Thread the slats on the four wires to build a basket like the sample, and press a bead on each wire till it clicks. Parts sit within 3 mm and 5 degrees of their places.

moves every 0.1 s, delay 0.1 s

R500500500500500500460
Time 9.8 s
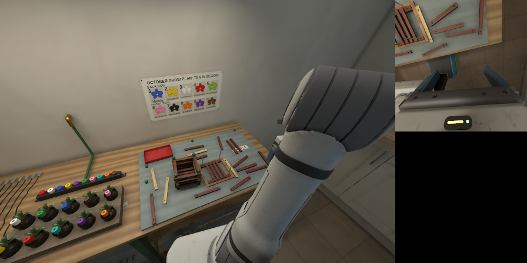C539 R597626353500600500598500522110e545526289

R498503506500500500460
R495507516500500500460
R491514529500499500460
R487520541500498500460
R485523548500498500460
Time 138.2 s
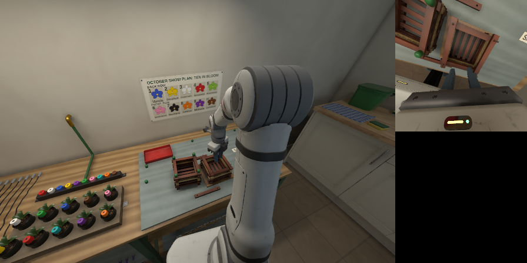C539 R525643363511599491565499576029e524526295

R481496474496482496500
R481497474497482495500
R481497475497481495500
R481498474498481495500
R482501475498481495500
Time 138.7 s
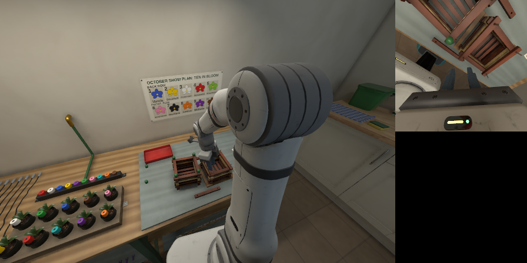C539 R514641349523597492536500593029e522524286

R483507477498482495500
R484514480498482495500
R487522484499481495500
R491527488500481495500
R494529492500482495500
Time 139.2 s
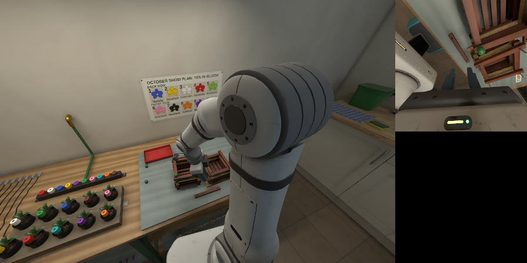C539 R507646339534594498505500600029e518524284

R495531494500482495500
R497534497501482495500
R498535498501483496500
R499532499500488497500
R499526499500494499500
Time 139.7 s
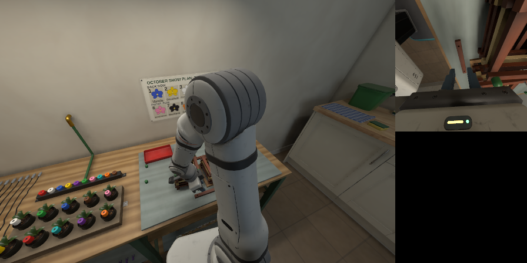C539 R504665337541590513470500595029e504530298

R500515499
hold
hold
hold
hold
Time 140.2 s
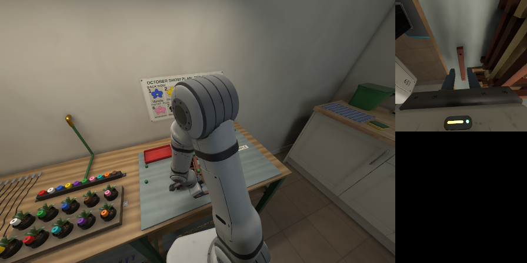C539 R504671336541590514467500594029e501531302

hold
R500506501
R500513502
R499518502
R499518501
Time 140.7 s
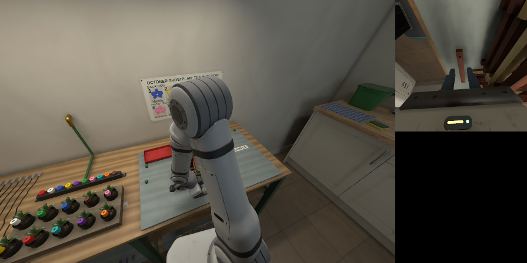C539 R504675337541590514467500595029e498534306

R500514500
R500510499
R500505499
hold
hold
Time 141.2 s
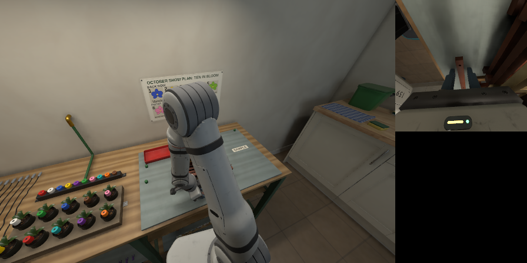C539 R504680337541590514467500594029e494537310

R501500500500500500471
hold
R500500500
hold
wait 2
R500498500
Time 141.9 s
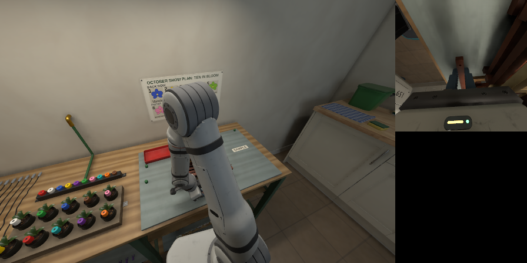C539 R504680337541590514467500594015e494537310

R500489500
R500478500
R501463500
R501453501
R503448503500499500500
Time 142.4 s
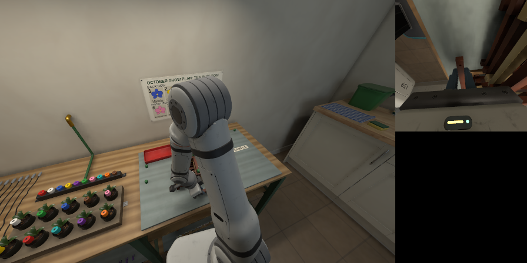C539 R504669337541590514467500594015e505529297

R508448506
R518455514500499499500
R527466522
R535482528500499499500
R537495530
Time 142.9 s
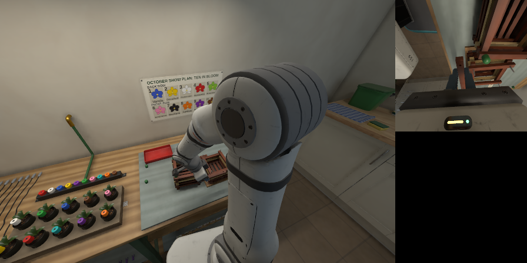C539 R511647343541590514466500594015e518523283

R531504524501499499500
R521508517
R510506509
hold
R501500500
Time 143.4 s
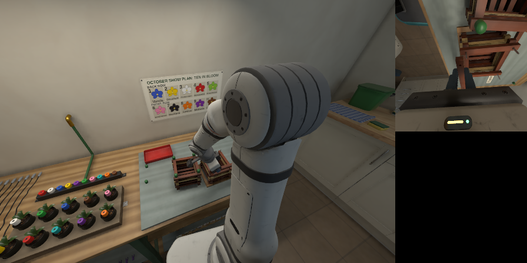C539 R525648353541590515465500594015e521524287

hold
R500500501
R497501508
R495502513
R497503510
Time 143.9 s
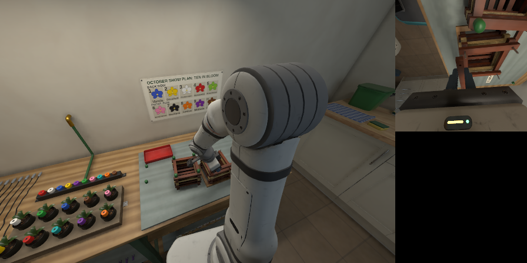C539 R524648355541590516465500594015e520525290

R499504504
R500506500
R500508499
hold
R500502500
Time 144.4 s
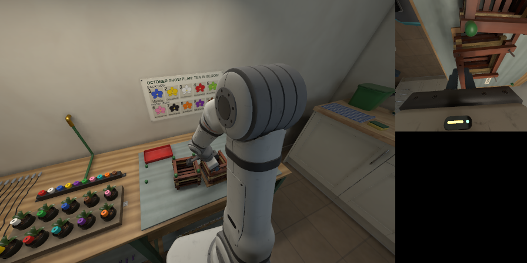C539 R524651357541590515465500594015e519526293

hold
hold
hold
hold
R500509500
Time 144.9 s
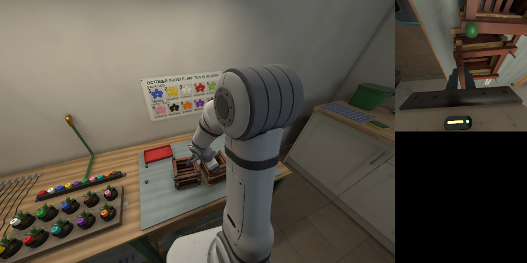C539 R523651357541590516465500594015e518526293

R500516500
R500513500
hold
hold
hold
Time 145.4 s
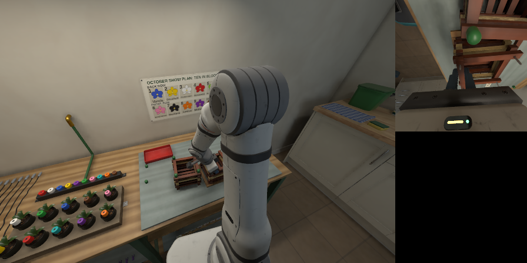C539 R523656357541590516465500594015e517527298

hold
hold
R500500500500500500532
hold
hold
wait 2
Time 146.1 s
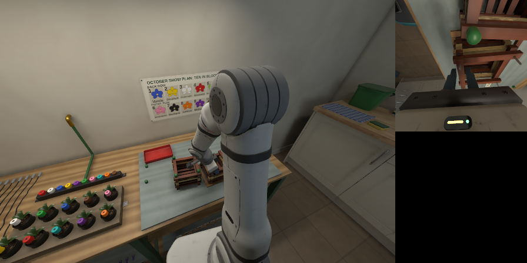C539 R523656357541590516465500594032e517527298

hold
hold
hold
R500495500
R500485500
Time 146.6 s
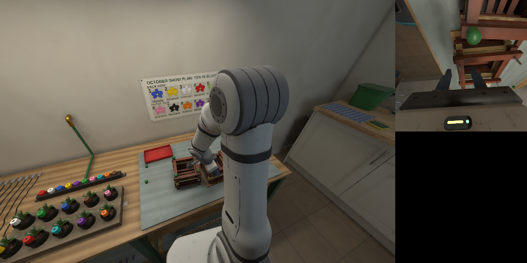C539 R523655357541590516465500594047e517527297

R499477503500500501500
R496473508
R490475519499500503500
R483481532498500506500
R479487541497500508500
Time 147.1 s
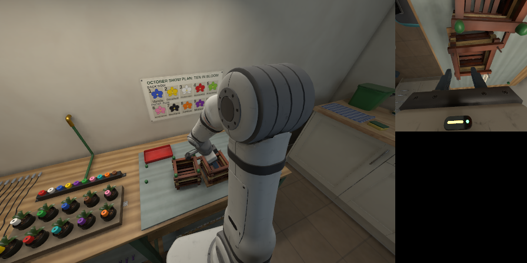C539 R519643365537592514465500594047e519525293

R477491545496500509500
R476496546496499509500
R476501546497499510500
R476510544497500510500
R478519541497500510500
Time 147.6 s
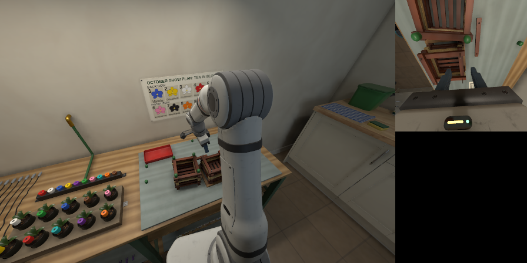C539 R507642388520598508464500593047e515532310

R480530535497500510500
R484539528497500510500
R489545519497500509500
R492547511497500509500
R495541505498500507500
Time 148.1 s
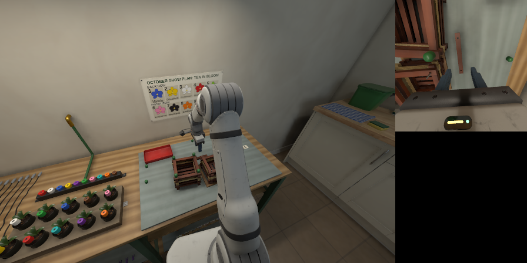C539 R499663401503600501464500593047e513545331

R498531502
R500519500500500501500
R500508499
hold
hold
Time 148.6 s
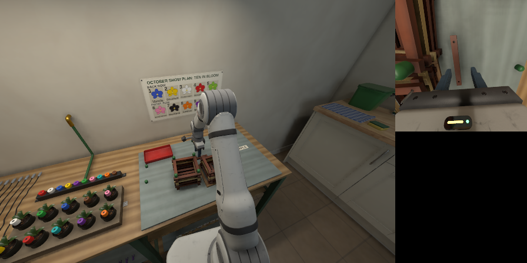C539 R498672402500600500464500593047e513550336

R500506500
R500513501
R500517501500501500500
R500517500
R500514499
